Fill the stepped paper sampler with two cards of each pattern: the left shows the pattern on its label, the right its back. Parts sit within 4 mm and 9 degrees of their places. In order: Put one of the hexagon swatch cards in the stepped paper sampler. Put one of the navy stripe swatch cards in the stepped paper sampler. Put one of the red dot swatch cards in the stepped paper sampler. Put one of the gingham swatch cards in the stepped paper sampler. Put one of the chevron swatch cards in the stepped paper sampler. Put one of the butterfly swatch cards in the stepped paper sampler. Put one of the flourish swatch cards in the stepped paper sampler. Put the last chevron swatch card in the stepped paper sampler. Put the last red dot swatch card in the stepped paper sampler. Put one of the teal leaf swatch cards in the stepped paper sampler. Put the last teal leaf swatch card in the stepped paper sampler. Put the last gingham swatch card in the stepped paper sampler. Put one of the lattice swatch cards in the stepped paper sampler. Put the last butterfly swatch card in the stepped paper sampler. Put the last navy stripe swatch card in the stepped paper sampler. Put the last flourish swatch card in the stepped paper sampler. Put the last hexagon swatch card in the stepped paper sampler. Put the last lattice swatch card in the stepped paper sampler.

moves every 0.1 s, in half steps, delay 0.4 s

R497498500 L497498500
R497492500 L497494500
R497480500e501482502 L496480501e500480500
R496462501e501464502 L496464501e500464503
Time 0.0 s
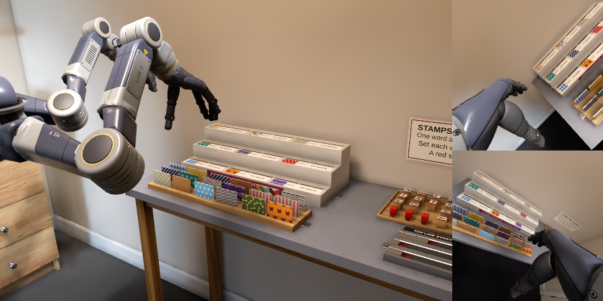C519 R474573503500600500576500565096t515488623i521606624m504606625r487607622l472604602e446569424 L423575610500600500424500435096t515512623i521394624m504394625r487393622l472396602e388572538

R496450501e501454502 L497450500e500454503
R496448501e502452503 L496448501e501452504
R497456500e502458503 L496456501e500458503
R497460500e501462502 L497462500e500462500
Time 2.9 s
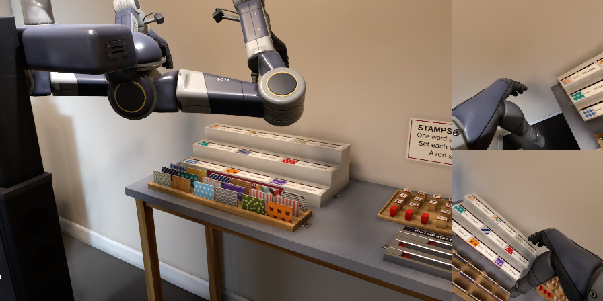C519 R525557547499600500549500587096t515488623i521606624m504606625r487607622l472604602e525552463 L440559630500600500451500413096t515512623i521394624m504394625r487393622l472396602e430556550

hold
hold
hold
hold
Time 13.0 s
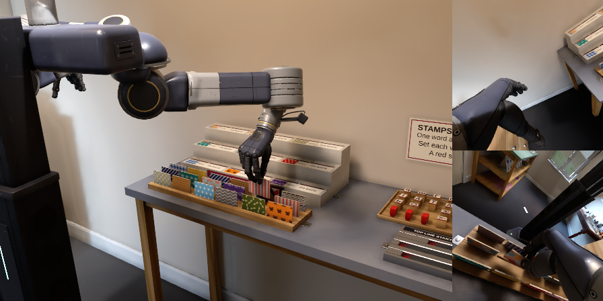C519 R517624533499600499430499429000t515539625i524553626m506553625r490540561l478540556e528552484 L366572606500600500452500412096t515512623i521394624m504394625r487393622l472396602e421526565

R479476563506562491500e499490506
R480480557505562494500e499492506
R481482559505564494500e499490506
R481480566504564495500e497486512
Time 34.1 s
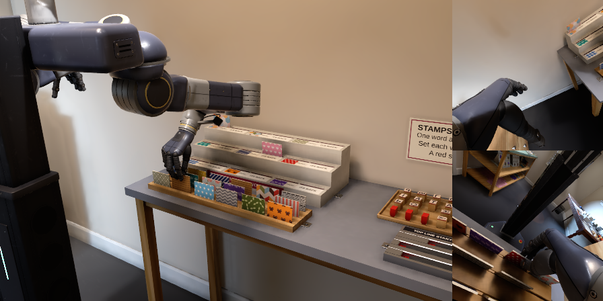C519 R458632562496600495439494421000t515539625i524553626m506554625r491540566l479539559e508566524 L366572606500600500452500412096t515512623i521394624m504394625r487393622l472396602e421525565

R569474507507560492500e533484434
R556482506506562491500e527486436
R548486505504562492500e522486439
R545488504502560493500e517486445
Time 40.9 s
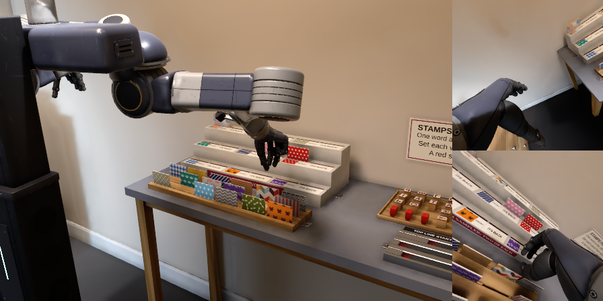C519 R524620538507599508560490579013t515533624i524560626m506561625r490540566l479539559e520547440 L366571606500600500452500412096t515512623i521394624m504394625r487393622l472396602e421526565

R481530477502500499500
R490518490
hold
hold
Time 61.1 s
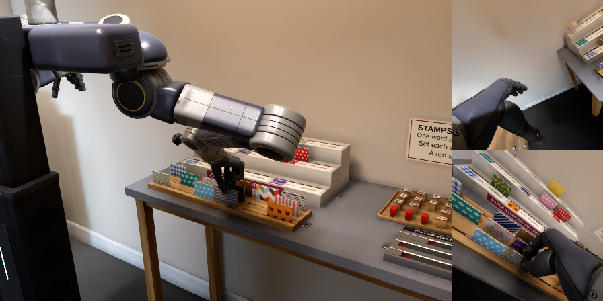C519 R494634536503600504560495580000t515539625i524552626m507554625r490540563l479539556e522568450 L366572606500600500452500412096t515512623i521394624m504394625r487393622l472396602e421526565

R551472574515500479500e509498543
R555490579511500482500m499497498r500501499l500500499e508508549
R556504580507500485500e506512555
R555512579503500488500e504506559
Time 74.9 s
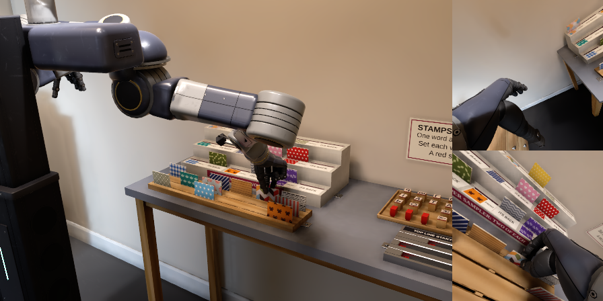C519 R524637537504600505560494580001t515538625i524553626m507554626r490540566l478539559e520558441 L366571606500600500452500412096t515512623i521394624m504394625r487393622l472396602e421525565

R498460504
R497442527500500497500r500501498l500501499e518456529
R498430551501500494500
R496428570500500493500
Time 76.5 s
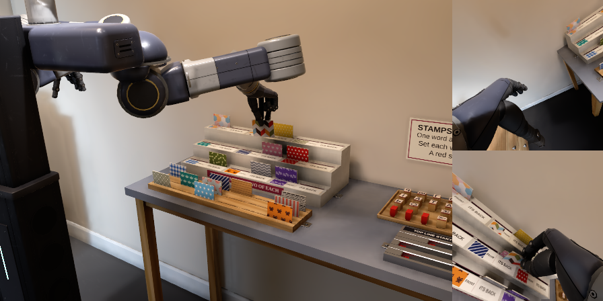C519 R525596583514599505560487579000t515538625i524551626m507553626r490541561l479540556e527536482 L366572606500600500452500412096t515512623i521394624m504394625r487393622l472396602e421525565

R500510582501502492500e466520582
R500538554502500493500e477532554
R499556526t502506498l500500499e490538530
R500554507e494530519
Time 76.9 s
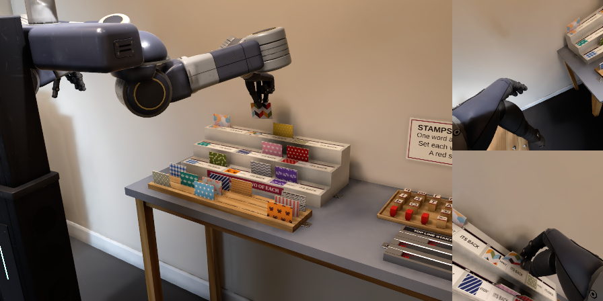C519 R525588604518598506559485579000t515538625i524551626m507553626r490541561l479540556e522534501 L366571606500600500452500412096t515512623i521394624m504394625r487393622l472396602e421525564

R502538499
R499520496
R498506497
R499500498499500498500
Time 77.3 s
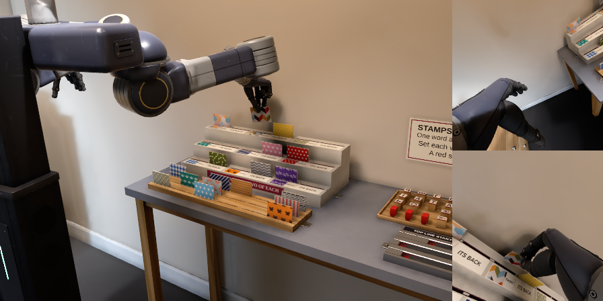C519 R525597615521598506559482579000t515538625i524552626m507553626r490541561l479540555e517539514 L366572606500600500452500412096t515512623i521394624m504394625r487393622l472396602e421525564

R499498498
hold
R499498498
R498506497502506499500
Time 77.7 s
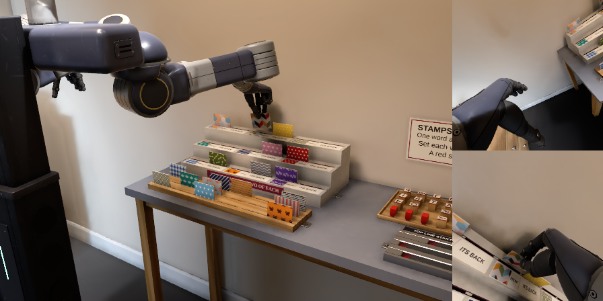C519 R525601615522597506559482579000t515538625i524552626m507553626r490541561l479540555e517542514 L366572606500600500452500412096t515512623i521394624m504394625r487393622l472396602e421525565

R498516497502510499500
R495518494
R494512492
R494508495501500502500
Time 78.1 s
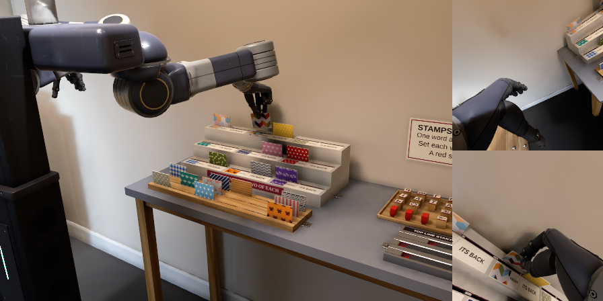C519 R525601615522597506559482578000t515538624i524552626m507553626r490541561l479540555e517542515 L366572606500600500452500412096t515512623i521394624m504394625r487393622l472396602e421526565

R496506501505500504500
R501506502509500509500
R506508498508498511500
R508510494508498511500
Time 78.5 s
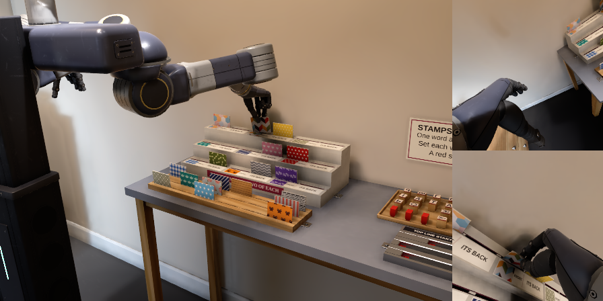C519 R524605614523597506562481576000t516538625i524552626m507553626r490541561l479540555e517544515 L366572606500600500452500412096t515512623i521394624m504394625r487393622l472396602e421526565

R507508492508498511500
R504504495
hold
hold
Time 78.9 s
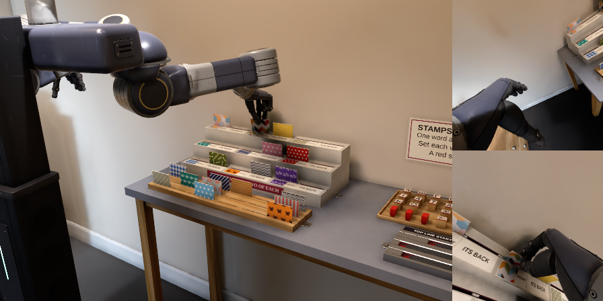C519 R525607614516598511563481575000t516538624i524552626m507553626r490541561l479540555e518546513 L366572606500600500452500412096t515512623i521394624m504394625r487393622l472396602e421526565

hold
R498498497t500503499i499498499m500499499
Rt501500500i500499500m500499500
R496496495t500498500i500502500m500502500
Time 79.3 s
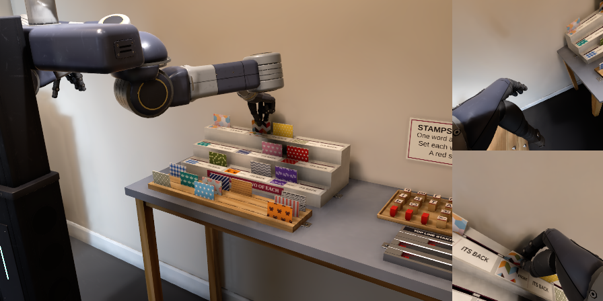C519 R526608614512598514563482575000t516538624i524552626m507553626r490541561l479540555e520548510 L366572606500600500452500412096t515512623i521394624m504394625r487393622l472396602e421526565

R496492495t500497500i500503500m500503500
R496476495t500496500i500506501m500504500e500482497
R495458489t500494500i500509500m500507500r500500501l500500501e503472490
R488464467498500501500t500497500i500506499m500505499r500500502l500499502e509476479
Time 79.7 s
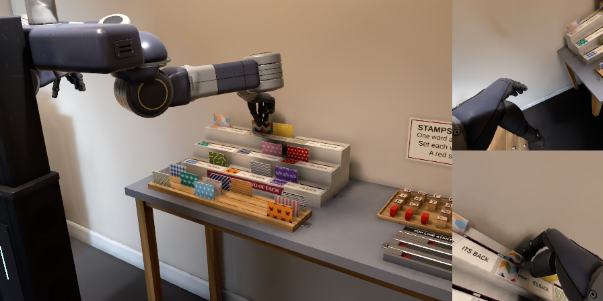C519 R526608614512598514563482575000t516538625i524553626m507554626r490541561l479540555e520548510 L366572606500600500452500412096t515512623i521394624m504394625r487393622l472396602e421526565

R480482443497498502500i499503499m499503499l500499504e518486457
R475500424498498504500r500500502e521490447
R471516412496498505500r500500502e521494440
R470526411495498504500i500499500e520504436
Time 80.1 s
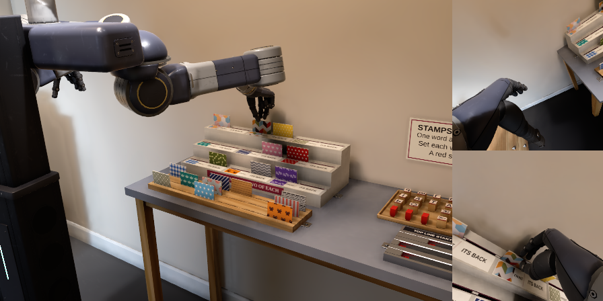C519 R525602612512598514563482575012t516533625i524560626m507560626r491541561l479540555e521544509 L366572606500600500452500412096t515512623i521394624m504394625r487393622l472396602e421525565

R471532412497498502500r499500502l501500501e515508442
R471538412495498504500e512512442
R469538414495498504500e511514440
R470542415497498502500e508518442
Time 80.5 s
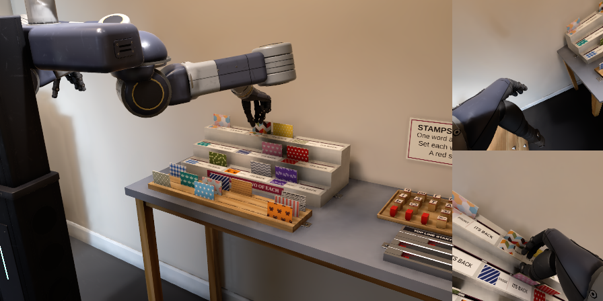C519 R519603595509599512562485577014t515532625i524561626m506561625r491541564l478539559e525542497 L366572606500600500452500412096t515512623i521394624m504394625r487393622l472396602e421525565

R472544417497498502500e504522445
R471548420495498504500e503526446
R473548423495498504500e498524450 Le502500499
R476548433497498502500e497524455
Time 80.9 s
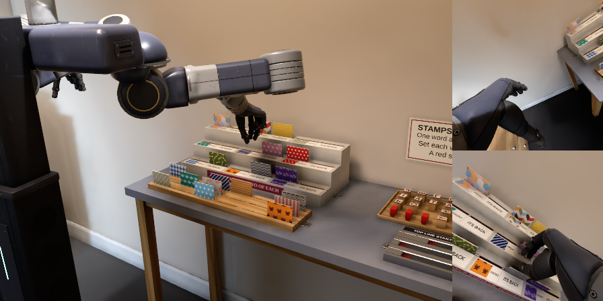C519 R514611578507599510562488578014t515532625i524561626m506561625r490541566l479539560e528544483 L366572606500600500452500412096t515512623i521394624m504394625r487393622l472396602e421526564

R480546445497498502500
R485540462
R491532477
R496518491498500501500
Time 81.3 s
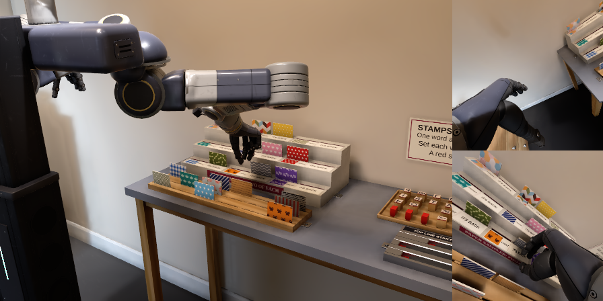C519 R508622558505600507561491579014t515532625i524561626m506561625r490541566l479539560e529549471 L366571606500600500452500412096t515512623i521394624m504394625r487393622l472396602e421525564

R499506496
R499500498
hold
hold
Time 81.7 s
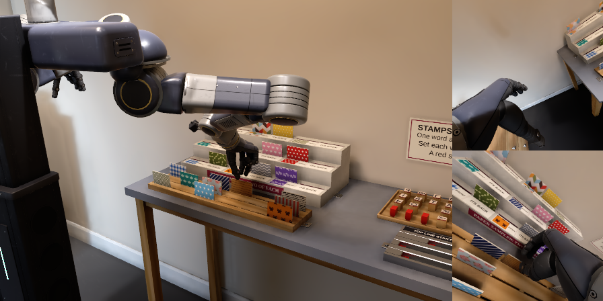C519 R505631551504600506560493580014t515532625i524561626m506561625r490541566l479539560e528555464 L366572606500600500452500412096t515512623i521394624m504394625r487393622l472396602e421525565

hold
R500512500
R500526500499498498500
R500528500
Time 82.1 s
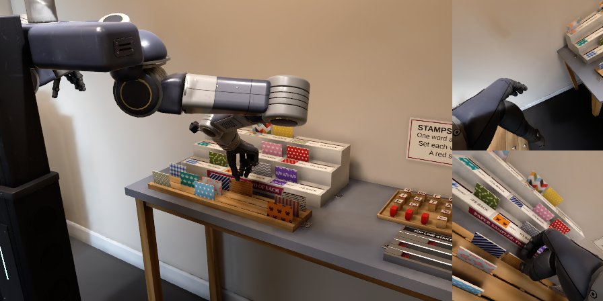C519 R505631551504600506560493580014t515532625i524561626m506561625r490541566l479539560e528556464 L366572606500600500452500412096t515512623i521394624m504394625r487393622l472396602e421525565

R499520498500500500500
hold
hold
R497498500
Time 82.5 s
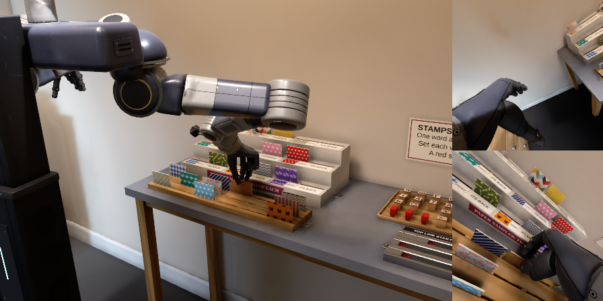C519 R505635551504600505560494580014t515532625i524561626m506561625r490541566l479539560e527558464 L366572606500600500452500412096t515512623i521394624m504394625r487393622l472396602e421525565

Rt500506500i500494500m500495500
hold
Ri500494500m500495500
Rt499505500i500494500m500495500
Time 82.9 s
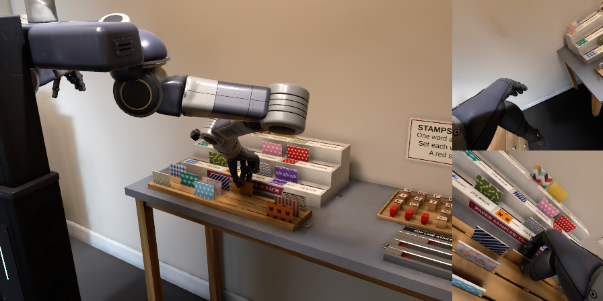C519 R506637551504600505560494580014t515532625i524561626m506561625r490541566l479539560e527560464 L366571606500600500452500412096t515512623i521394624m504394625r487393622l472396602e421525565

Rt499505500m500495500
Rt500504500i500497499m500495500
Rt501505498i499496498m500499499l500500499
Rr500500498l500500498
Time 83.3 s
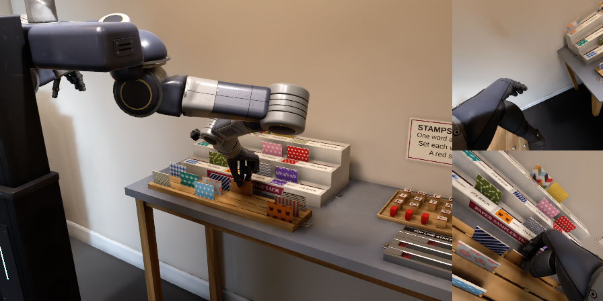C519 R506637551504600505560494580003t516538625i524555626m506556625r490541566l479539560e527560464 L366572606500600500452500412096t515512623i521394624m504394625r487393622l472396602e421525565

R499490498r500500497l500500497e504488505
R499472498i500499499e505474504
R504448499r500500497l501501498e503458500
R517426503500500497500e504436495
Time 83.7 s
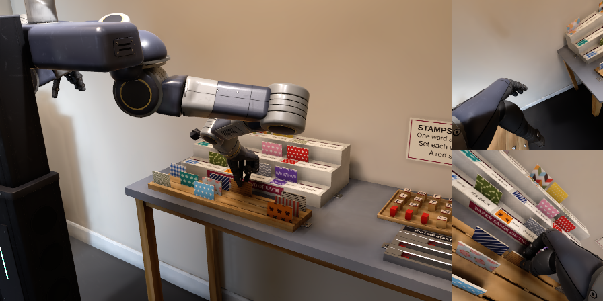C519 R505636551504600505560494580000t515538625i524551626m506553625r490541566l479539559e527560464 L366572606500600500452500412096t515512623i521394624m504394625r487393622l472396602e421525565

R534416505501500494500i500502500m500498499r500501498l500501498
R549420506501500494500
R564428510501500494500
R574436510500500493500e488436487
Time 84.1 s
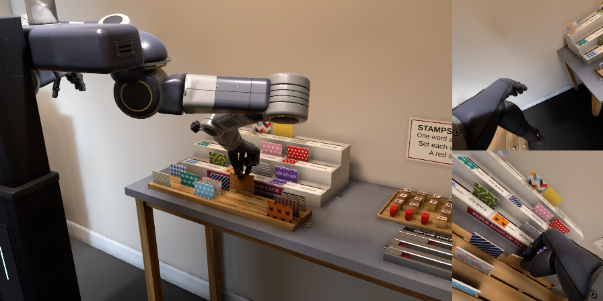C519 R507629551504600505560493580000t514537625i524549625m506554625r490541562l479540556e528554464 L366571606500600500452500412096t515512623i521394624m504394625r487393622l472396602e421525564

R580444511500502493500e489450488
R584452513501502494500e494486485
R587458514502500493500e496500488
R588466512501500492500
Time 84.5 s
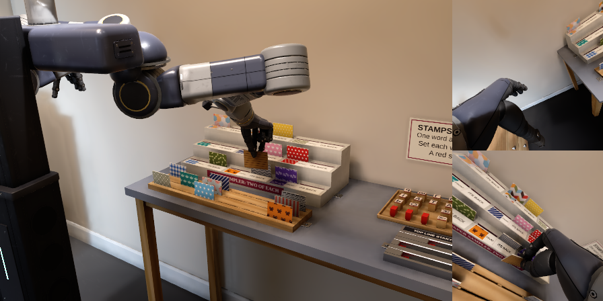C519 R519612553509599505560490580000t514537625i523550625m506554625r490541560l478540555e527539460 L366571606500600500452500412096t515512623i521394624m504394625r487393622l472396602e421525564

R591472513500502493500
R592480514501502492500
R592496514501500492500e507508520
R587516514501500492500e510520527
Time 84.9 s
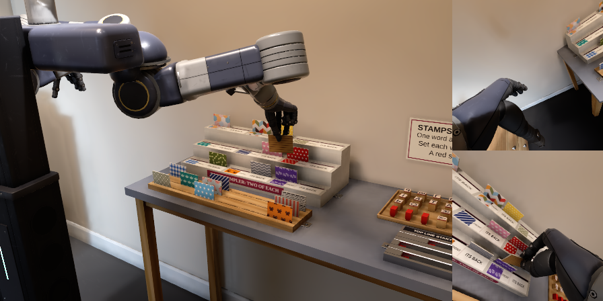C519 R538602557513599506560487579000t514537625i523550625m506554625r490541560l478540555e525533457 L366572606500600500452500412096t515512623i521394624m504394625r487393622l472396602e421525564

R567532511501500492500e510530525
R538550505501502494500
R516552501
R502542499500500497500
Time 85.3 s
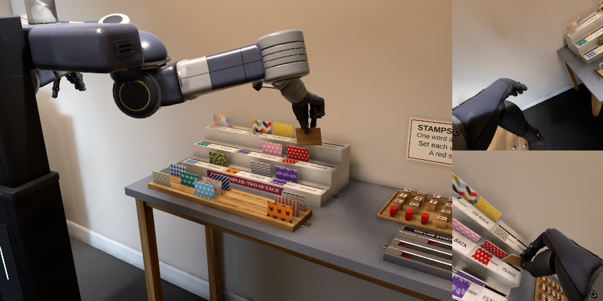C519 R557599560518598506560485579000t514537625i523550625m506554625r490541560l478540555e526533459 L366571606500600500452500412096t515512623i521394624m504394625r487393622l472396602e421525564

R496524498
R494508499
hold
R497498500
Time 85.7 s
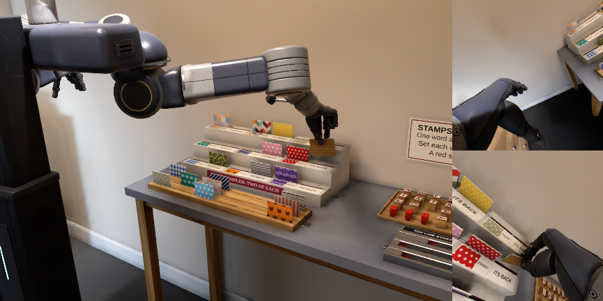C519 R568610561522597506560482578000t514538625i523550625m506554625r490541560l478540555e527540463 L366571606500600500452500412096t515512623i521394624m504394625r487393622l472396602e421525564

hold
R497498500500506500500
R497498500500516500500
R497496502500522500500e504504522
R497496502498526501500
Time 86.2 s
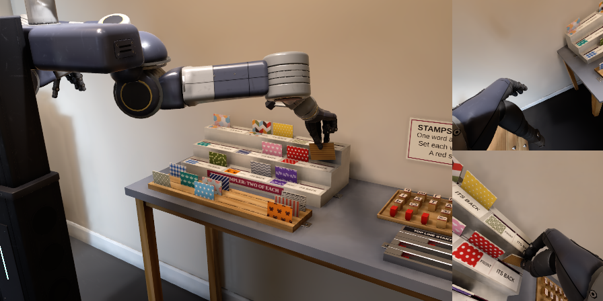C519 R567612561522597506559482578000t514538625i523550625m506554625r490541560l478540555e528543463 L366571606500600500452500412096t515512623i521394624m504394625r487393622l472396602e421525564

R497496502498520501500
R497498500500510500500
hold
hold
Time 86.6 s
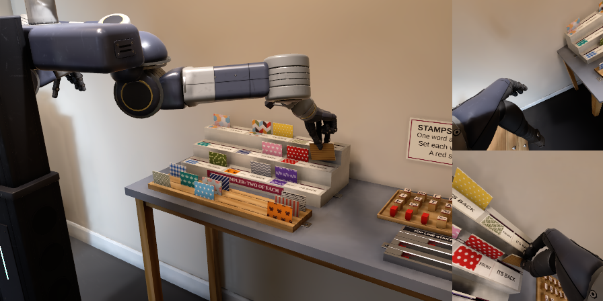C519 R567613561522597504565482574000t514538625i523550625m506554625r490541560l478540555e528544465 L366571606500600500452500412096t515512623i521394624m504394625r487393622l472396602e421525564

R497496500
R496502501
R494512499501498502500
R495518496
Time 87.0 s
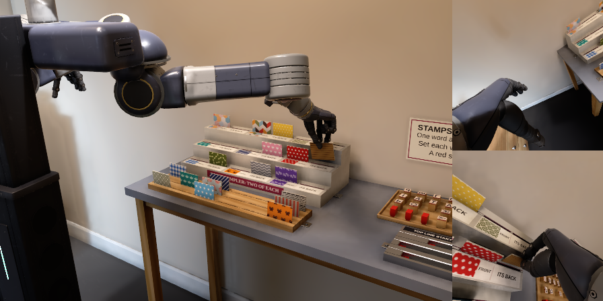C519 R567612562522597501574483565000t514538625i523550625m506554625r490541560l478540555e528544468 L366572606500600500452500412096t515512623i521394624m504394625r487393622l472396602e421525565

R494512492
R492508493
R493506500502500503500e500502500
R497506502505500506500e500504503
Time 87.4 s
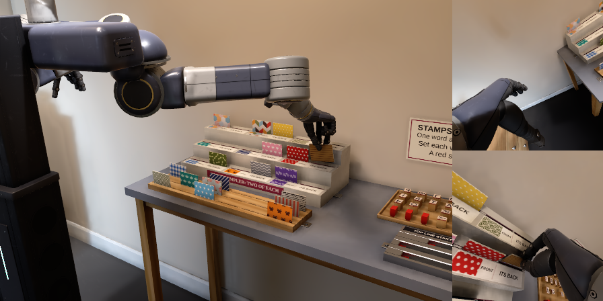C519 R567614562521598502573483566000t514538625i523550625m506554625r490541560l478540555e528545468 L366572606500600500452500412096t515512623i521394624m504394625r487393622l472396602e421525565

R503506500507498510500e499504496
R506508495508498511500
R508508494511498512500
R504508495509500509500
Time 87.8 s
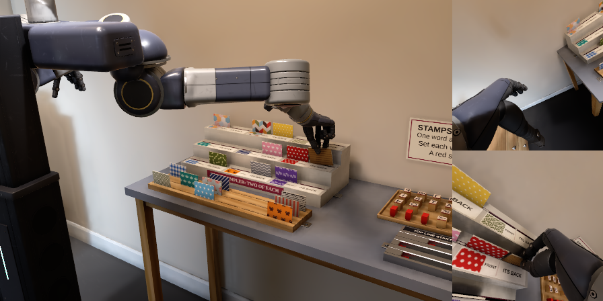C519 R566616561520598503573483566000t514538625i523550625m506554625r490541560l478540555e528547467 L366571606500600500452500412096t515512623i521394624m504394625r487393622l472396602e421525565

hold
hold
Rt502505498i501502500
R496498498t501502500i500500501m500499500
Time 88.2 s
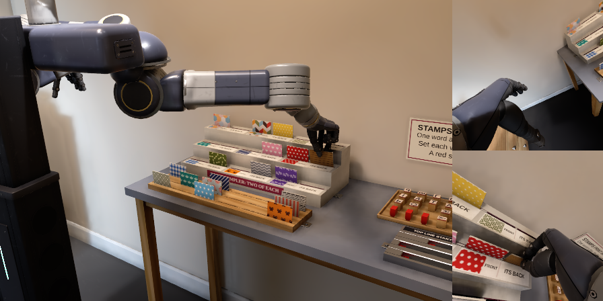C519 R568619561511599510574485566000t514538625i523550625m506554625r490541560l478540555e528548464 L366571606500600500452500412096t515512623i521394624m504394625r487393622l472396602e421525564

R495496496t500499500i500501500m500501500
R495492496t500498500i500502500m500502500
R495476496500498500500t500496500i500503501m500503500
R491460491t500495500i500504501m500504500
